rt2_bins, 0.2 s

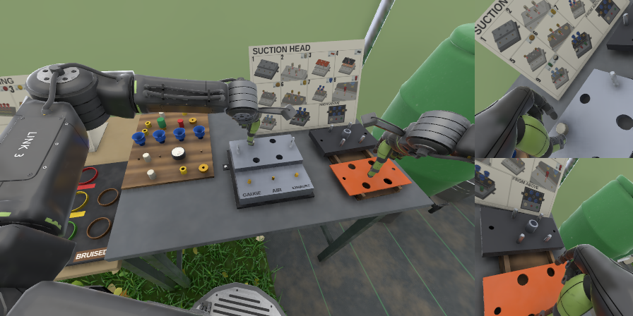R 523 -308 83, 1 1 -100, 93 -37 1, 59, tips 15 -4 124, 15 98 125, 6 44 74, -10 40 66, -21 39 60. L 551 49 90, 0 1 -100, -100 6 0, 14, tips 15 -27 125, 16 -69 126, 7 -45 63, -10 -42 56, -22 -42 51. Base. Head 10 49. Camera 100 13 509, 64 12 -76, 18 -98 0

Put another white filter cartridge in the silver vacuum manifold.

0 128 128 128 128 128 128 98 128 128 128 128 128 128 128 128 128 128 128 128 128 128 128 121 143 152 128 128 126 212 128 129 128 127 128 128 128 128 133 128 128 131 128 128 130 128 128 128 128 128
